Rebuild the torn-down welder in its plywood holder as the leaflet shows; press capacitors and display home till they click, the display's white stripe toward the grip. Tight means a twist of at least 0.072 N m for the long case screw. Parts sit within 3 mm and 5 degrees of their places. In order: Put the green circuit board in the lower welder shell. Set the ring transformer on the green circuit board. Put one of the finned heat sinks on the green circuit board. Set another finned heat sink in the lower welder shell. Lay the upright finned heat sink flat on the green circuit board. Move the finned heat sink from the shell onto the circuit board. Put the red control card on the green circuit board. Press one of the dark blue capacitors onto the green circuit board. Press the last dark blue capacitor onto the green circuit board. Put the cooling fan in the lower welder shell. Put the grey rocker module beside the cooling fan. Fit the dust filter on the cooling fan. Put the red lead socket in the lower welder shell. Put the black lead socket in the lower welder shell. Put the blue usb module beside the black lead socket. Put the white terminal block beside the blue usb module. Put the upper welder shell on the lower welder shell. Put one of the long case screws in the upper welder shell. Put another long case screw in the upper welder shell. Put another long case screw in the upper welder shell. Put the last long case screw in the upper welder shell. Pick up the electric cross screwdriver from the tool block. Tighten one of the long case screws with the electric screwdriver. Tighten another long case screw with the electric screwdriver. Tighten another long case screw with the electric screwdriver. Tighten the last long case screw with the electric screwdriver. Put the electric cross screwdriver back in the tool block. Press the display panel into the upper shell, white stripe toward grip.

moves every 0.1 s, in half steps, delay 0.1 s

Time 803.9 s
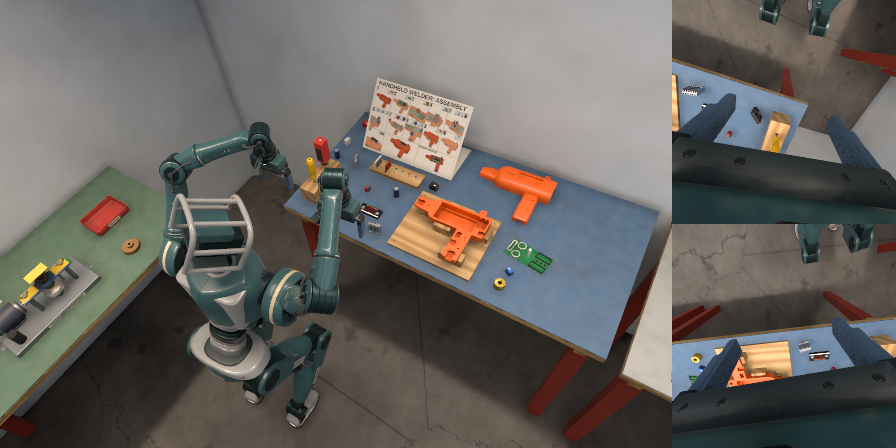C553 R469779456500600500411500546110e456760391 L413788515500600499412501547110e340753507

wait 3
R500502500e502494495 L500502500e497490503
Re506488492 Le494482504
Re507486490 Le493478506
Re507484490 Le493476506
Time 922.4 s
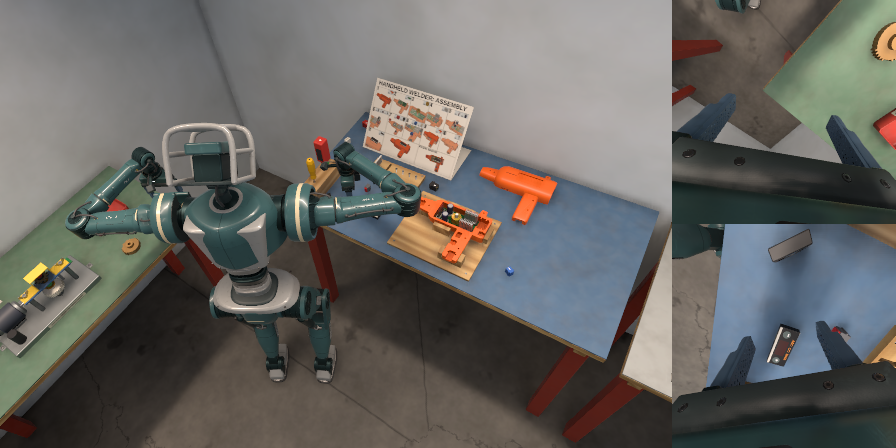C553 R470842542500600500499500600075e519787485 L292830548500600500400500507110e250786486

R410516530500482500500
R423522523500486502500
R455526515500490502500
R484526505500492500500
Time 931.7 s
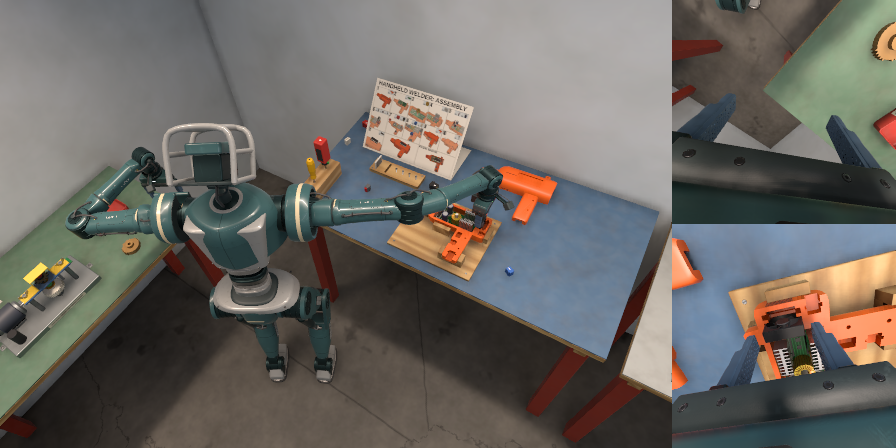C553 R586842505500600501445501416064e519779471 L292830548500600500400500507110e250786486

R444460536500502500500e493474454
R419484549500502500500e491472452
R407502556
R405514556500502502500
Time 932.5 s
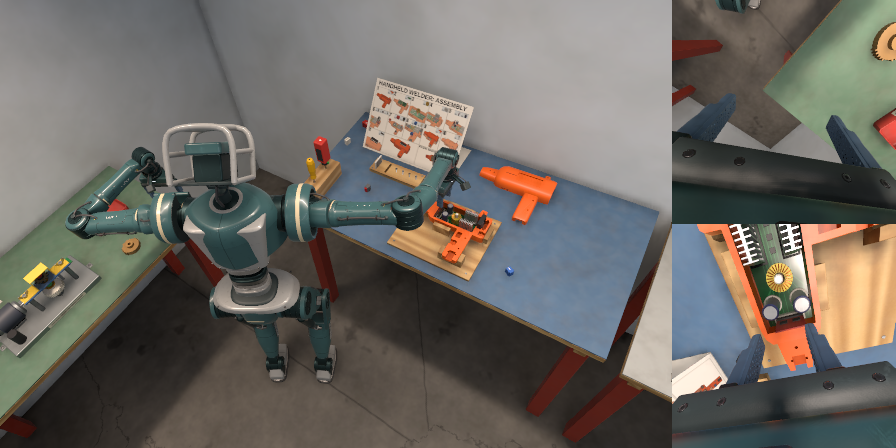C553 R552838525500600500443500418050e517769460 L292830548500600500400500507110e250786486

R406518558500504502500
R406516558
R405516556500502500500
R404516558500502500500
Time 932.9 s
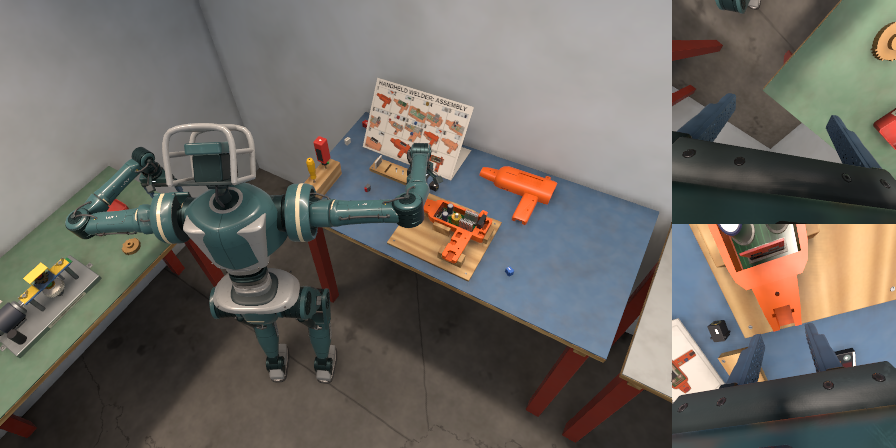C553 R531842537500600500441500419050e518772464 L292830548500600500400500507110e250786486

R406516558500504502500
R405516556
R403516556500502500500
R404516558502502500500
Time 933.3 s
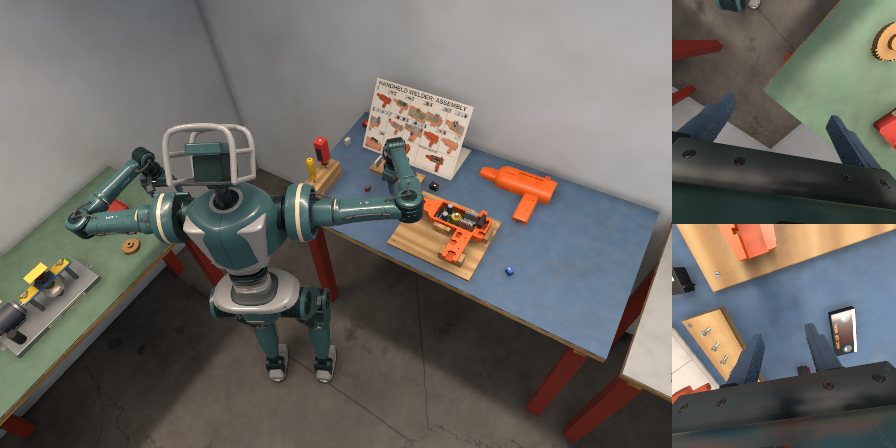C553 R514845548499600500439499420050e520780474 L292830548500600500400500507110e250786486

R405516556e491544573
R411518552500502502500
R421522547500504500500
R440528534
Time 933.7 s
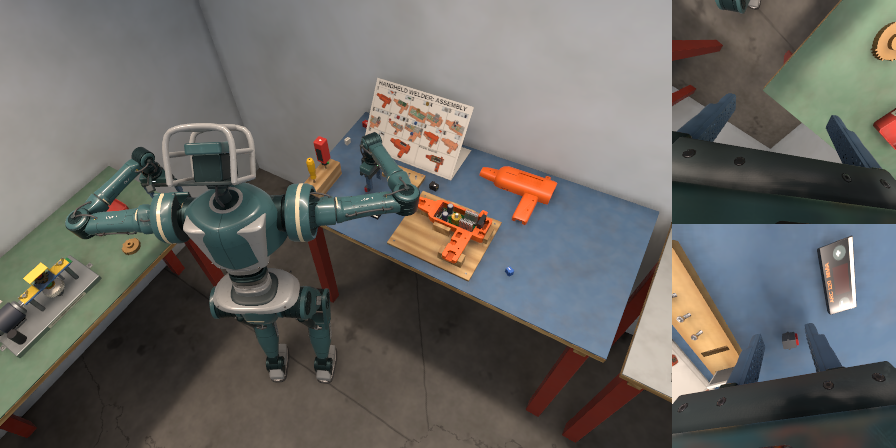C553 R491849561499600500438500422050e518790489 L292830548500600500400500507110e250786486

R469530518
R490526505
R498514500500500502500
hold
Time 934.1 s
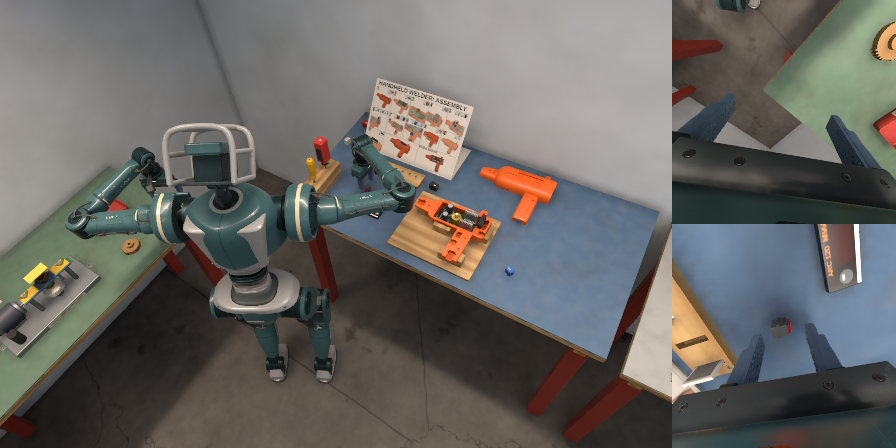C553 R485854565500600500437500422050e515795496 L292830548500600500400500507110e250786486

hold
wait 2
R500508502500502500500
R500516506500504500500
R500518506500504500500
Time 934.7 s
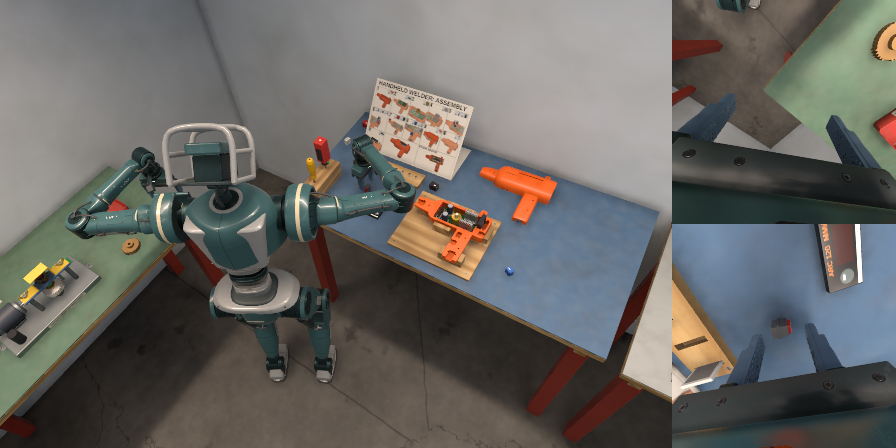C553 R485855565499600500437499423050e515796496 L292830548500600500400500507110e250786486

R502514504500504500500
R500512500
R500512500
R500514500
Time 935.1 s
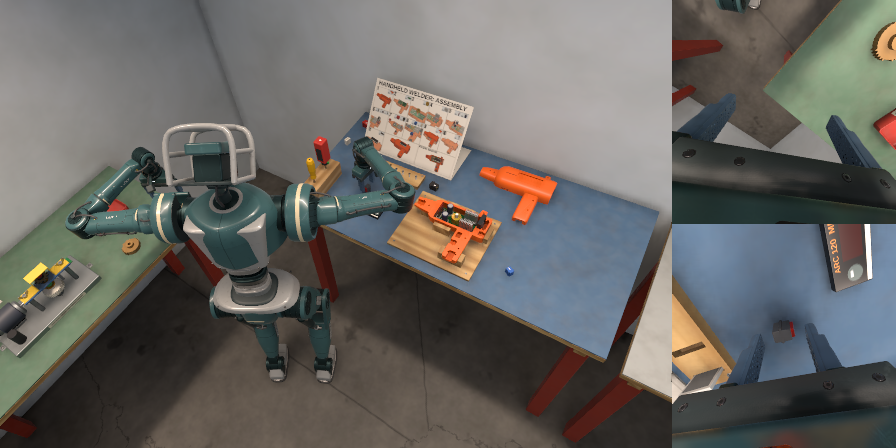C553 R485858565499600500435499424050e515797497 L292830548500600500400500507110e250786486

R500516500
R500510500
R500504500
hold
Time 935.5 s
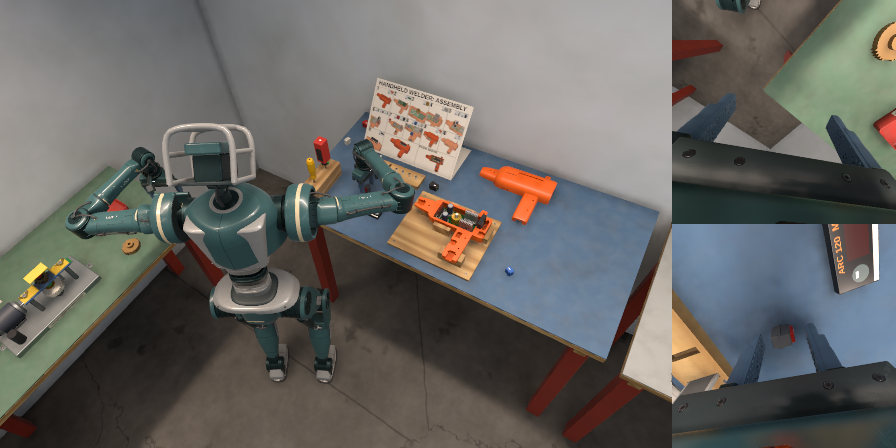C553 R485861565499600500435499424050e515798497 L292830548500600500400500507110e250786486

R500500500500500500460
R500500500500500500460
R500500500500500500460
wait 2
R500500500500500500460
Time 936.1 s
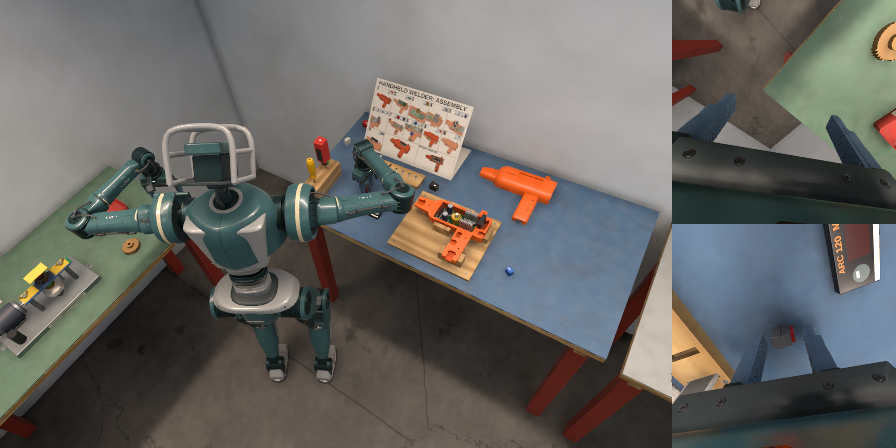C553 R485861566499600500435499424039e515798497 L292830548500600500400500507110e250786486

R500500500500500500465
hold
hold
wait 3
R500486500
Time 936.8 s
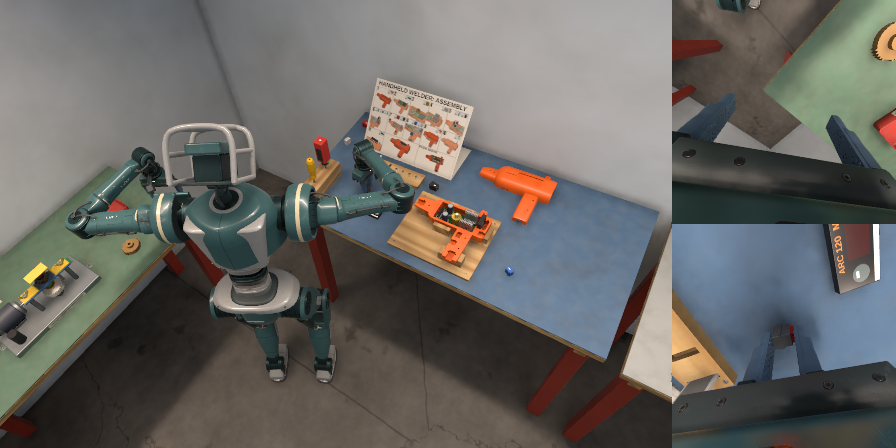C553 R485861566499600500435499424025e515798497 L292830548500600500400500507110e250786486

R504472498500498500500
R525460484500488500500
R546458467500476500500
R567460452500470500500
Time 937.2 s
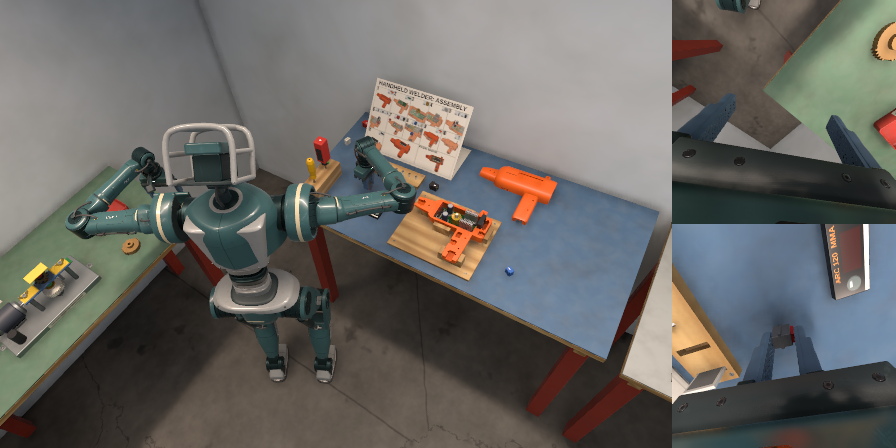C553 R489855563499600500440499420025e516795495 L292831548500600500400500507110e250786486

R576468443500466500500
R580470441500464500500
R582472440500466500500
R584472438500466500500
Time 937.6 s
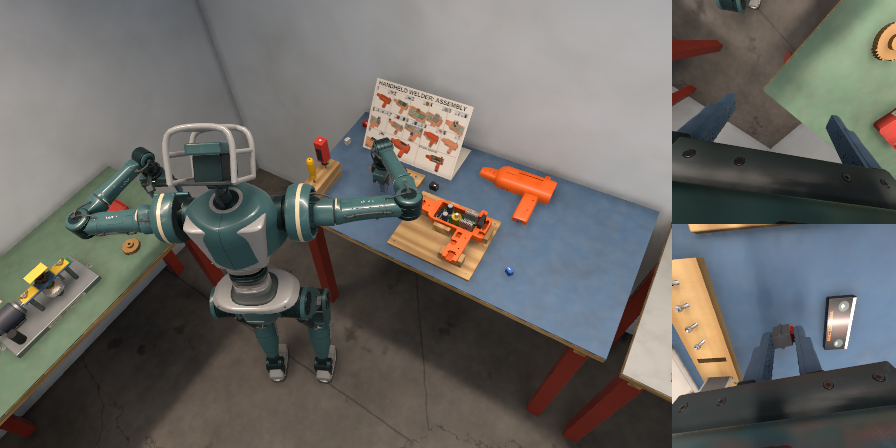C553 R505848551499600500461500408025e519785480 L292830548500600500400500507110e250786486

R584472438500464500500
R582472439498464498500
R582472440498464498500
R582470440500464500500e489472451
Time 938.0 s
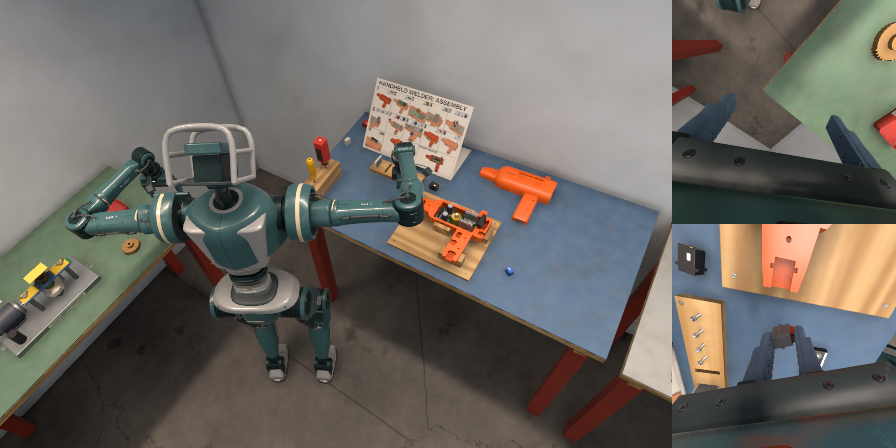C553 R521843540499600500483500401025e519774466 L292830548500600500400500507110e250786486

R582470438500464500500e487474453
R584472438500464500500e487476461
R582474440500464500500e490482473
R580472441500464500500e490488475
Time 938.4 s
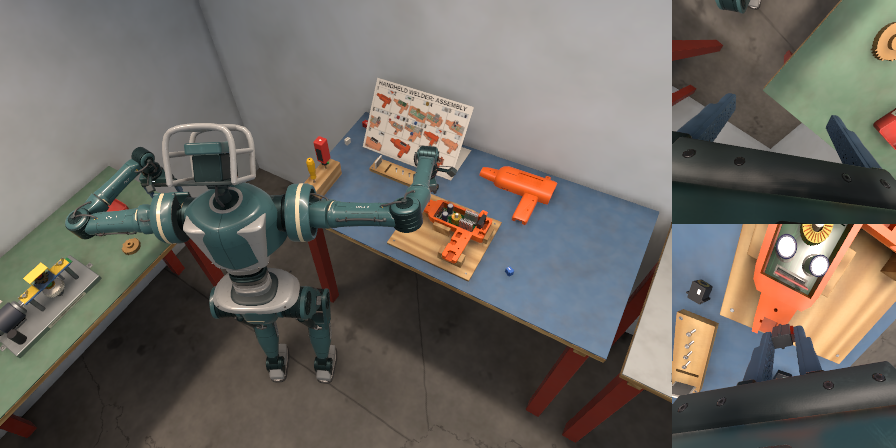C553 R541836525499600501513501401025e516767457 L292830548500600500400500507110e250786486

R582470439498464498500
R582472437498464498500
R582472438500464500500
R582472440500464500500
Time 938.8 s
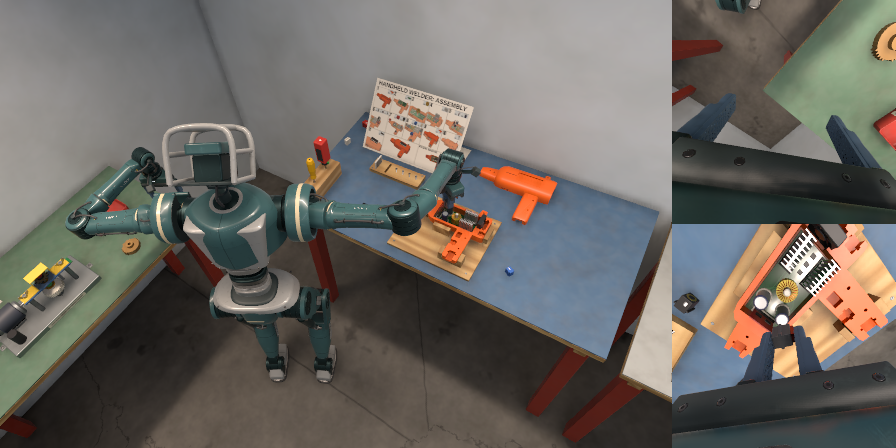C553 R558830512499600500538501408025e514765452 L292830548500600500400500507110e250786486

R580474441500464500500
R580482439500464498500
R580494441500464498500
R565522452498466500500
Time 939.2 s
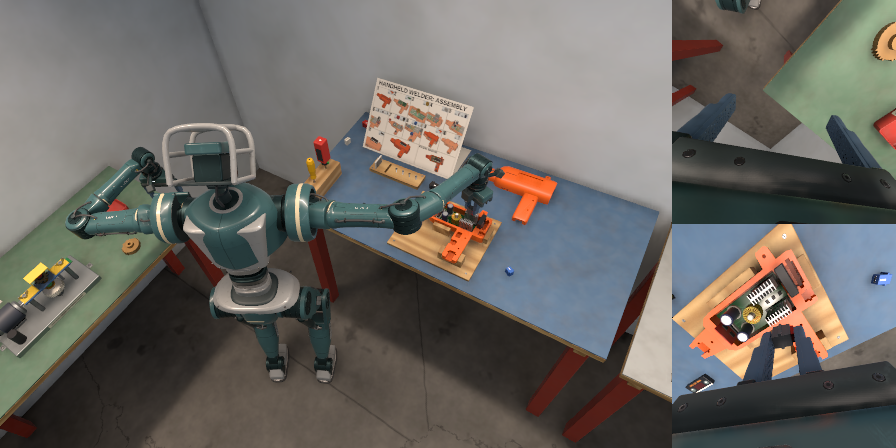C553 R574825501499600501559501419025e515767454 L292830548500600500400500507110e250786486

R546550467498468498500
R525574484498470498500
R510582493500470498500
R502568500500476500500
